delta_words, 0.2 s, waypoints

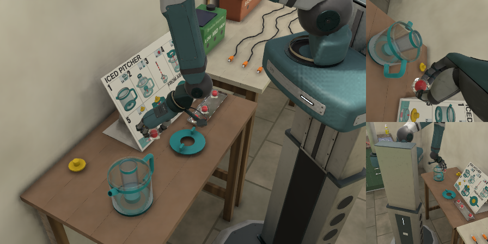R -89 781 859, -14 91 40, -94 0 -35, 25, tips 15 27 124, 21 67 126, 4 67 125. Base. Camera 974, 0 65 76, 100 0 0

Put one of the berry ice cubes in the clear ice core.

R left 51 up 13 near 86 ccw 11 close 13t501513497i500491498m500496499 B500500500
